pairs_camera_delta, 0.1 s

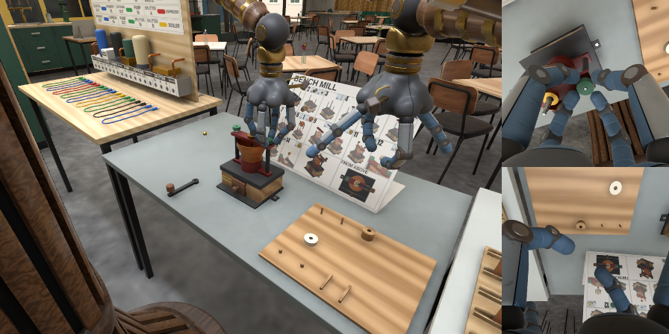R 273 -20 600, 0 85 52, -6 -52 85, 46, tips 0 -33 163, 146 0 158, 0 33 163, -146 0 158. L 52 -87 824, 0 85 52, 93 20 -32, 31, tips 0 25 179, 25 1 179, 1 -26 179, -25 0 179. Base. Camera 1343, 0 -85 -52

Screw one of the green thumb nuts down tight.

R: position x=+0 y=+0 z=+0 rotation rx=+0.0 ry=+0.0 rz=-0.1 grip=+1 thumb thumb_x=+0 thumb_y=+0 thumb_z=+0 index index_x=+0 index_y=+0 index_z=+0 middle middle_x=+0 middle_y=+0 middle_z=+0 ring ring_x=+1 ring_y=+0 ring_z=+1 | L: position x=+0 y=+0 z=+0 rotation rx=+0.0 ry=-7.2 rz=-4.7 grip=+1 thumb thumb_x=+0 thumb_y=+0 thumb_z=+0 index index_x=+0 index_y=+0 index_z=+0 middle middle_x=-1 middle_y=+0 middle_z=+0 ring ring_x=+0 ring_y=+0 ring_z=+0 | base forward=+0 left=+0 turn_left=+0.0
